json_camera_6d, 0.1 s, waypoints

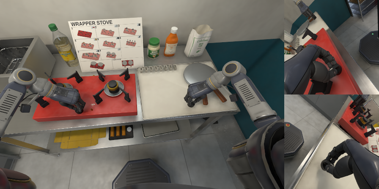R 260 40 687, 0 54 84, -99 10 -6, 8, tips 15 32 124, 24 55 125, 6 54 125, -10 41 58, -21 41 53. L -317 68 640, 2 55 83, -100 3 0, 8, tips 15 -36 124, 24 -60 126, 7 -59 125, -10 -43 56, -22 -42 51. Base. Head -7 57. Camera 666, 0 -54 -84
{"right": {"position": [0.260, 0.040, 0.687], "rotation": [0.115, 0.836, -0.536, -0.993, 0.096, -0.064], "gripper": 0.008, "thumb": [0.015, 0.032, 0.124], "index": [0.024, 0.055, 0.125], "middle": [0.006, 0.054, 0.125], "ring": [-0.010, 0.041, 0.058], "little": [-0.021, 0.041, 0.053]}, "left": {"position": [-0.317, 0.068, 0.640], "rotation": [0.021, 0.832, -0.555, -1.000, 0.027, 0.002], "gripper": 0.008, "thumb": [0.015, -0.036, 0.124], "index": [0.024, -0.060, 0.126], "middle": [0.007, -0.059, 0.125], "ring": [-0.010, -0.043, 0.056], "little": [-0.022, -0.042, 0.051]}, "base": [0.000, 0.000, 0.000], "head": [-0.121, 0.999]}

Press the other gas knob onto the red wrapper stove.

{"right": {"position": [0.204, 0.035, 0.669], "rotation": [0.116, 0.837, -0.536, -0.993, 0.096, -0.065], "gripper": 0.000, "thumb": [0.016, 0.042, 0.122], "index": [0.023, 0.051, 0.124], "middle": [0.006, 0.050, 0.123], "ring": [-0.010, 0.042, 0.056], "little": [-0.021, 0.041, 0.051]}, "left": {"position": [-0.320, 0.060, 0.624], "rotation": [0.020, 0.832, -0.555, -1.000, 0.026, 0.003], "gripper": 0.012, "thumb": [0.015, -0.033, 0.124], "index": [0.024, -0.063, 0.126], "middle": [0.007, -0.061, 0.125], "ring": [-0.011, -0.042, 0.056], "little": [-0.022, -0.042, 0.051]}, "base": [0.000, 0.000, 0.000], "head": [-0.116, 0.994]}
